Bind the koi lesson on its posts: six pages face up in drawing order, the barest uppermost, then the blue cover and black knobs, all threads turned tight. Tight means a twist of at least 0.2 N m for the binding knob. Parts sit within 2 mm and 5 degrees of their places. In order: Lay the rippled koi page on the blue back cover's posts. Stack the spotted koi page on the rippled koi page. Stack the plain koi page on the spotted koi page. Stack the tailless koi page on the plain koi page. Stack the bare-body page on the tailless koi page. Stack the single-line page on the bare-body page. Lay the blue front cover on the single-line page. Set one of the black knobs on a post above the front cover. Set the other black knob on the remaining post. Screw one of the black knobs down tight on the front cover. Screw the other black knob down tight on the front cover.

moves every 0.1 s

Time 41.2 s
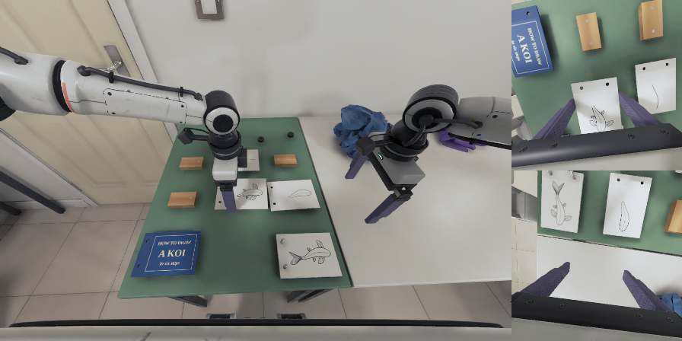C550 R570610316500600499496501600128e624531266 L485615322499600501500499600104e418522300 E500550

L540501466
L540501466499499499500
L541501467e536498504
L541501467
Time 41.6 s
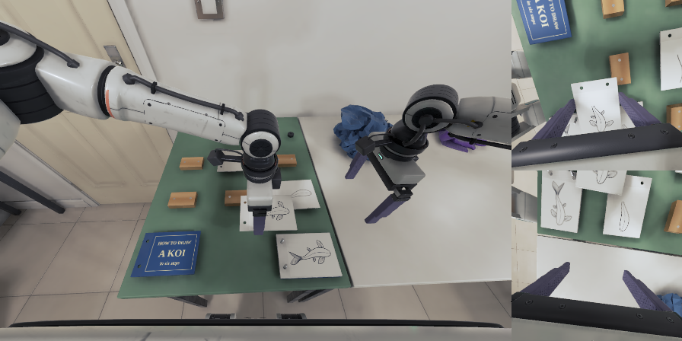C550 R570610316500600499496501600128e625531266 L503616307500600500499500600104e433522302 E500550

L540501467500500500500
L540501467
L538501469
L534501473500499499500
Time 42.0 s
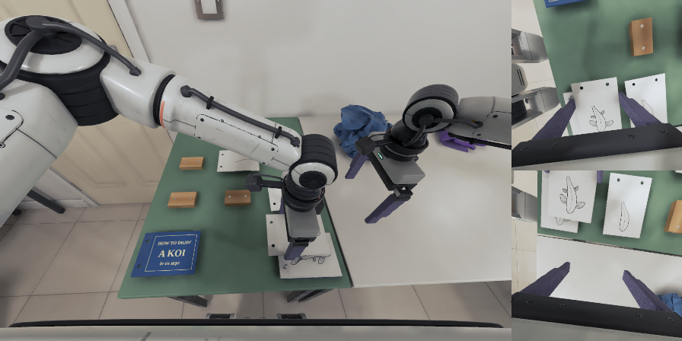C550 R570610316500600500496501600128e624531266 L520616292499600500499500600104e451523302 E500550

L528501477e529500494
L520501483
L513500489
L507500495
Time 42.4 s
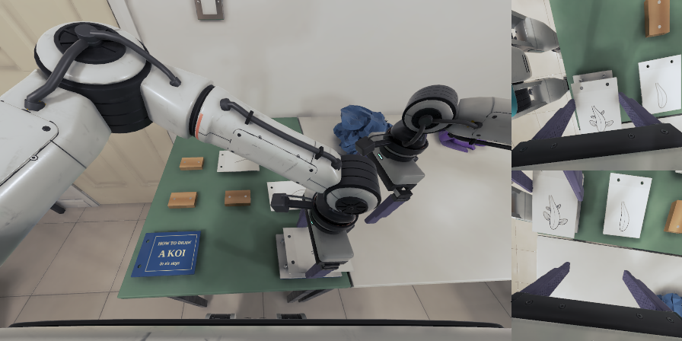C550 R570610316500600500496500600128e624531266 L530617284500600501498499600104e461524299 E500550

hold
hold
hold
L491500500
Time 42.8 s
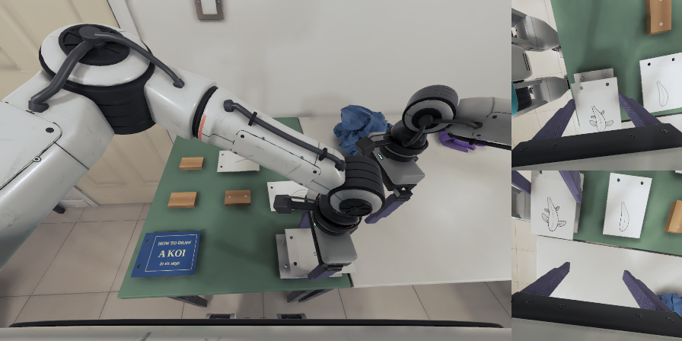C550 R570610316500600500496500600128e624531266 L530617284500600500498500600104e461524299 E500550

L484501500
L487504500
L494507500500500501500
L498510499
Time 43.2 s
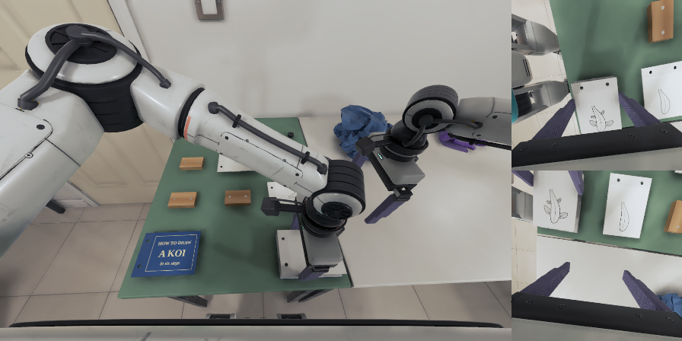C550 R570610316500600500496500600128e625531266 L525619284499600500498500600104e457524300 E500550

L500513500
L500514500
L500513500
L500508500
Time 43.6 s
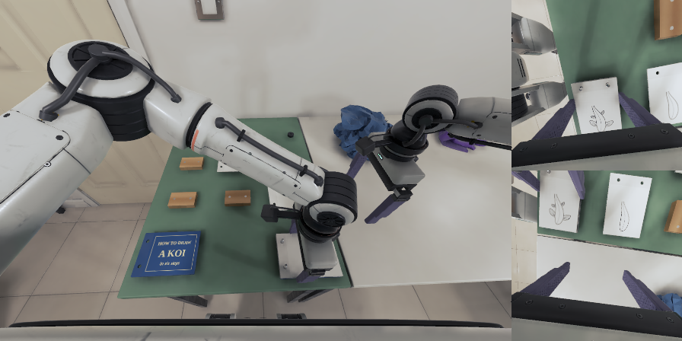C550 R570610316500600500496500600128e624531266 L525625284499600500498500600104e459528301 E500550

hold
hold
hold
L500500500500500500524
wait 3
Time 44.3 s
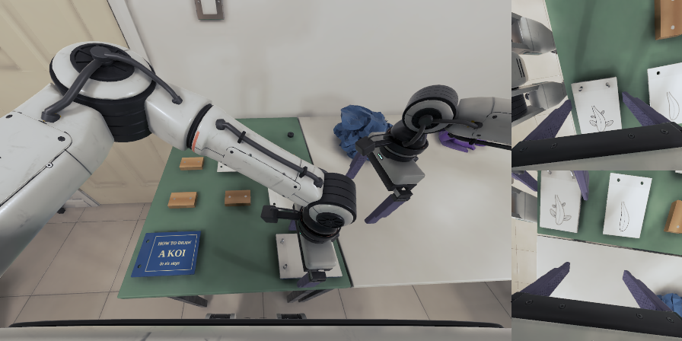C550 R570610316500600500496500600128e624531266 L525625284499600500498500600128e459528301 E500550

hold
hold
L500494500
L500483500e497488499
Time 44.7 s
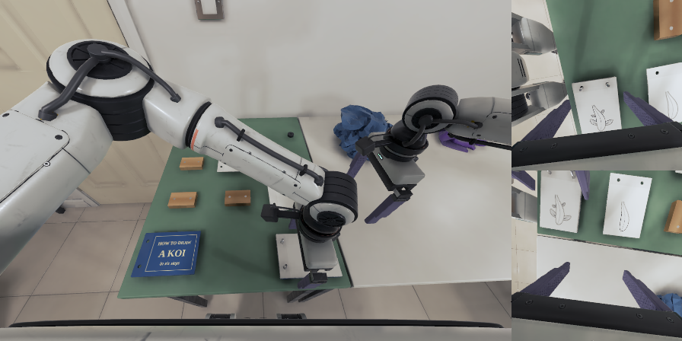C550 R570610316500600500496500600128e624531266 L525623284499600500498500600128e459527301 E500550

L496475507e490483500
L489472517e480485502
L483478528e474489503
L477491538e471497504
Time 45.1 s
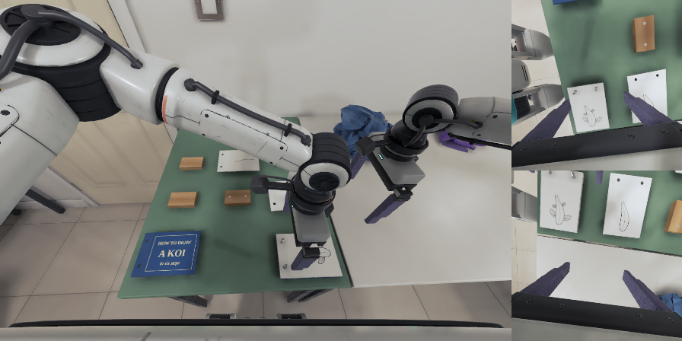C550 R570610316500600500496500600128e625531266 L520613293500600501498499600128e451521301 E500550

L475499542e471502504
L474502543e472504503
R494501502 L473501544500499500500e476505502
R483502504 L473501544e477506501
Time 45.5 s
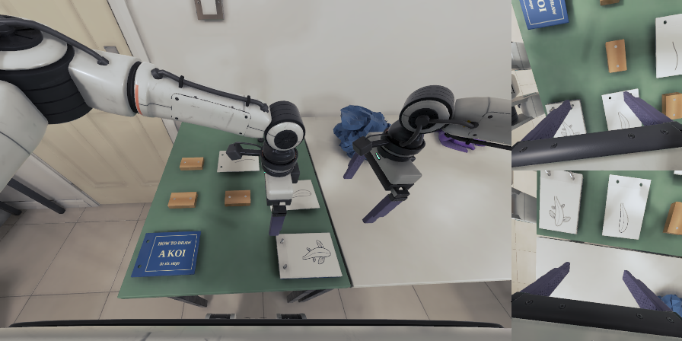C550 R567610316500600500496500600128e624531267 L508613313500600500497500600128e439523303 E500550

R470503507500499500500 L474501543e481505500
R459505510 L474501543e485505500
R453505512501499500500 L474501544e487506500
R450505512 L474501544e490507500
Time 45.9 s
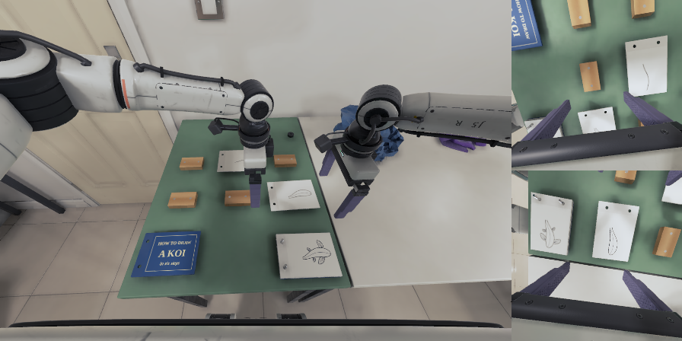C550 R549612321501600500495500600128e614531280 L497614332500600499497501600128e431526303 E500550

R450507512500499501500 L474501543e493507500
R451509512500498501500 L474501543e496507500
R456511511 L474503543501499500500e500509501
R463513509 L475506541
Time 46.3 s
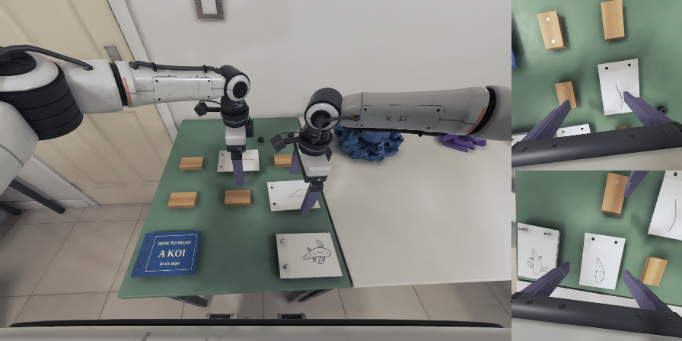C550 R529617326500600500493501600128e597532293 L485615351500600499496501600128e430529303 E500550

R472512507 L478509537
R481510505 L482512531
R490507503 L487511524
R496503501 L492509517501500500500
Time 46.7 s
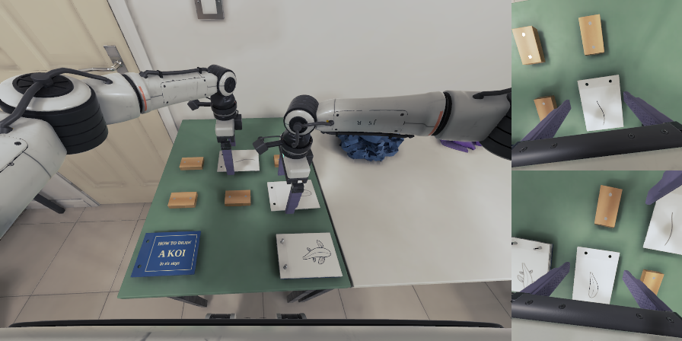C550 R522620328500600500493500600128e588535297 L478620363500600499496501600128e434536304 E500550

L496506509
hold
L500500501
L500500501
hold
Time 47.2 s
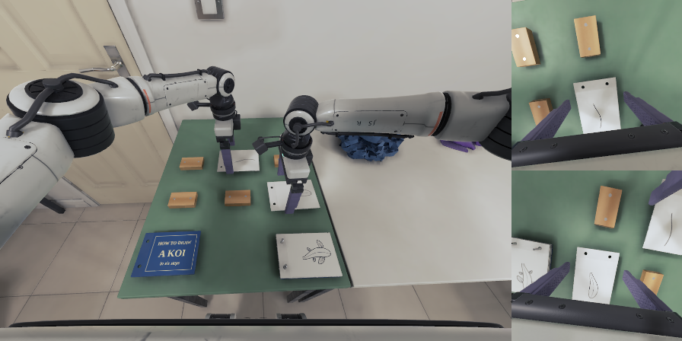C550 R521620328500600500493500600128e588535297 L477621365500600500496500600128e436538304 E500550

hold
R500505499
R501510499
R501510498
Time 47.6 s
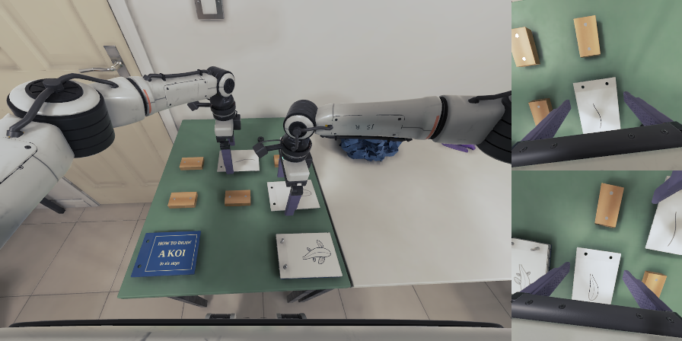C550 R522623327500600500493500600128e588537297 L477621365500600500496500600128e436538304 E500550

R500507499
R500504500
hold
hold
R500500499500500500465
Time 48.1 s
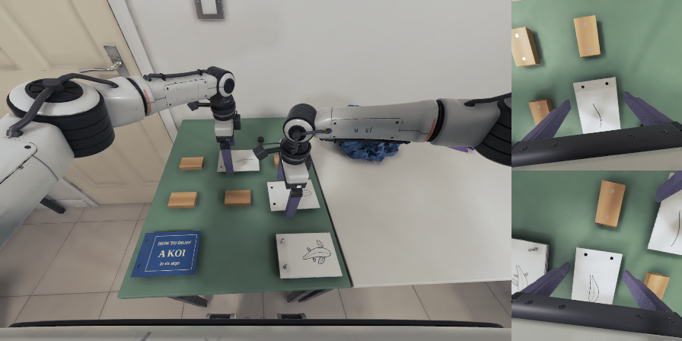C550 R522625327500600500493500600128e588538297 L477621365500600500496500600128e436538304 E500550

hold
R500500500
hold
hold
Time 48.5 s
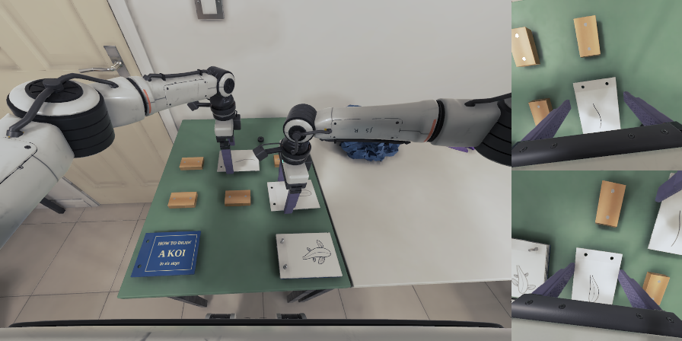C550 R522625327500600500493500600105e588538297 L477621365500600500496500600128e436538304 E500550

hold
R500498500
R500488499
R501478496
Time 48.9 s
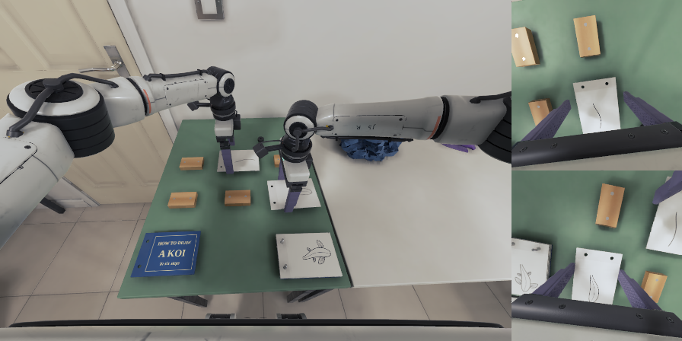C550 R522621327500600500493500600104e588537297 L477621365500600500496500600128e436538304 E500550

R504477481
R507482465500501499500
R510491455500502499500
R511500450e518494490
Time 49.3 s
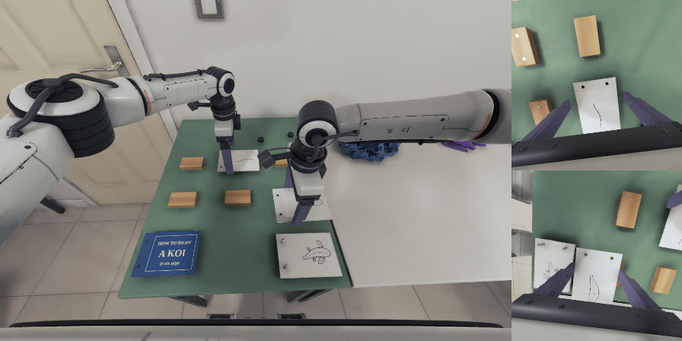C550 R525615311500600501495499600104e595532294 L477621365500600500496500600128e436538304 E500550

R511503449499501500500
R510503450498502500500
R509503456
R508503464499501500500
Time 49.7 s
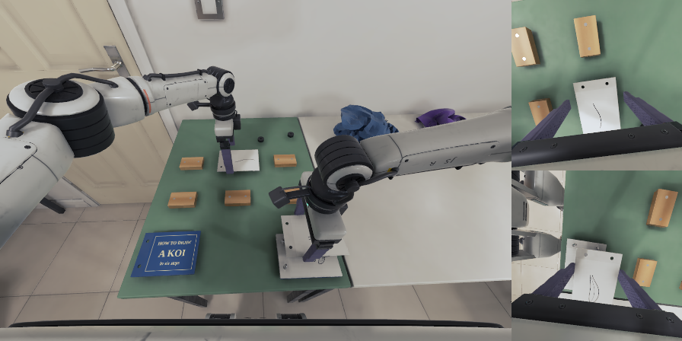C550 R529616291500600501497499600104e602532290 L477621365500600500496500600128e436538304 E500550

R506503474
R504502482
R502501491
hold
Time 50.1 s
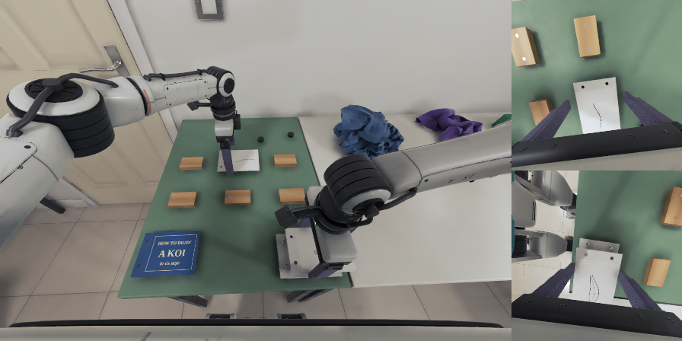C550 R530617284500600500497500600104e604532288 L477621365500600500496500600128e436538304 E500550

hold
hold
R491500499500501500500
R484501498
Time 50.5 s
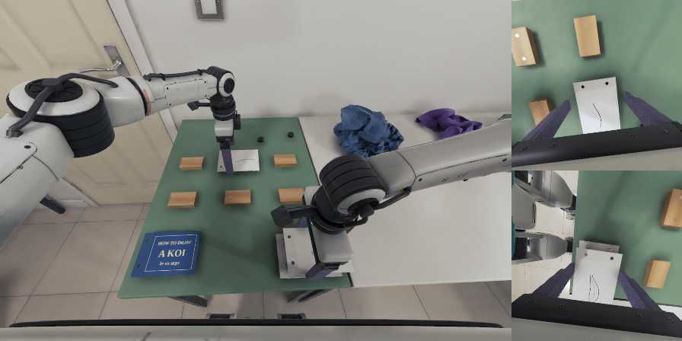C550 R528617284500600500498500600104e602533290 L477620365500600500496500600128e436538304 E500550

R487504499
R493507500 L500501500
R498509499501500501500e495501502 L501505500
R500511500e497502501 L501509500
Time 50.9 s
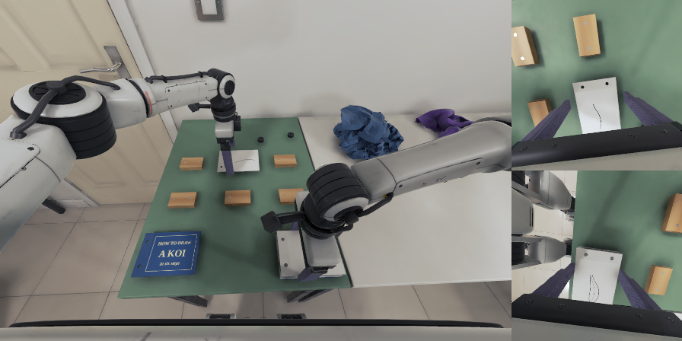C550 R525621284500600501498499600104e598534292 L477623365500600500496500600128e436539304 E500550

R500512500e499508501 L501509500
R500512500e499510501 L501508500
R500508500e499505501
hold
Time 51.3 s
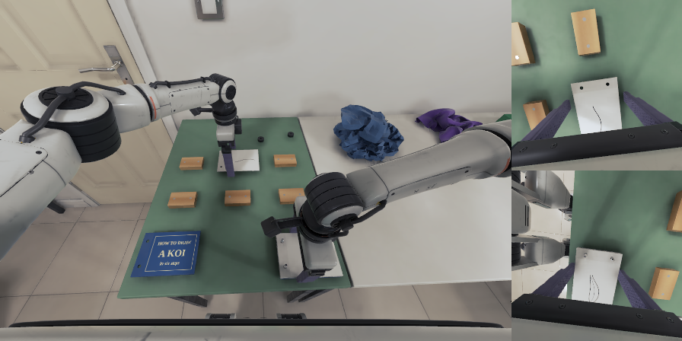C550 R525624283500600501498499600104e597537293 L477625365500600500496500600128e437540304 E500550

L500499500
hold
R500500500500500500524 L500500500500500500465
L500500500
hold
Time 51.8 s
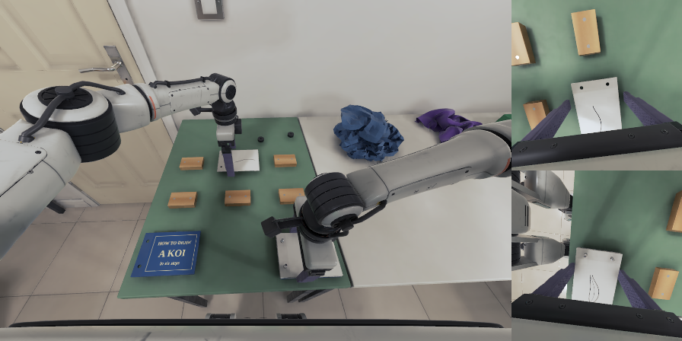C550 R525624284500600501498499600104e597537293 L477625365500600500496500600124e437540304 E500550

hold
hold
hold
R500498500
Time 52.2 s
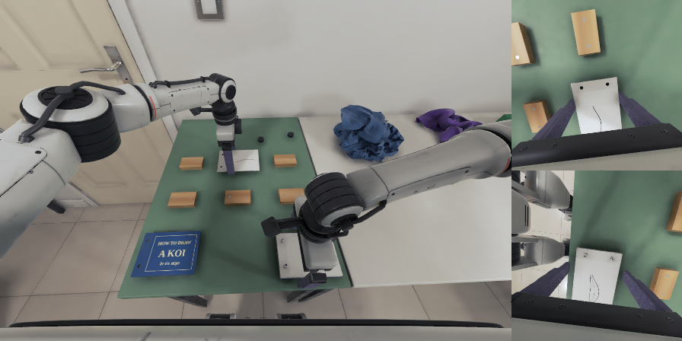C550 R525624284500600501498499600128e597537293 L477625365500600500496500600104e437540304 E500550

R500488500
R500477503500501500460
R501474514501504502460
R502477528502508504460
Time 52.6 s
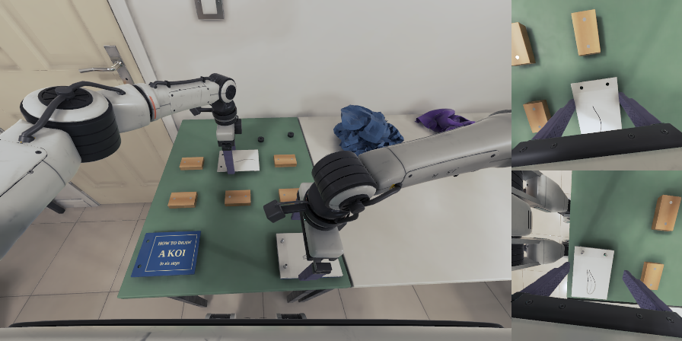C550 R526615288498600502502498600123e600532291 L478625365500600500496500600104e437540304 E500550

R502487541504512506500
R502496549505515507460
R503500552505516508460e514503490
R504501554506516508500e511503492
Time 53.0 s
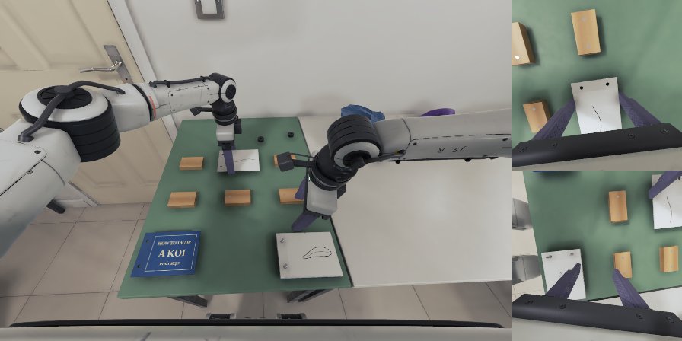C550 R527613310488599510525493596067e606532286 L477624365500600500496500600104e437540304 E500550

R504500554506516508500e509505494
R504500553506515508500e504506497 L500499500
R504501553506515508500e503507498 L500490499
R504500553506516508500e499509501 L502479497
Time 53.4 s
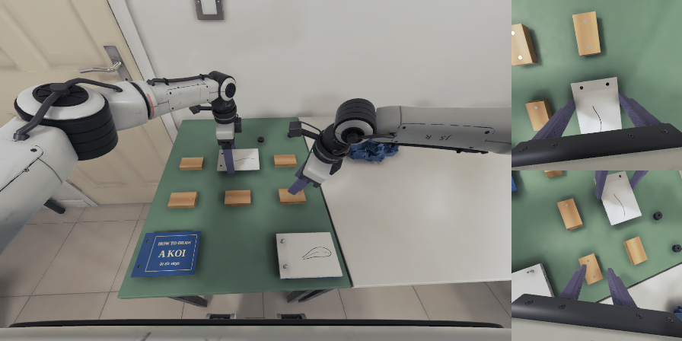C550 R529613333480596522549490587050e608535285 L477622365500600500496500600104e436539304 E500550

R504499554506516508500e497508504 L509475486
R503500553506516508500e494506505 L518479473
R504500553506516508500 L523489464e491481499
R504499554507516508500 L526497459
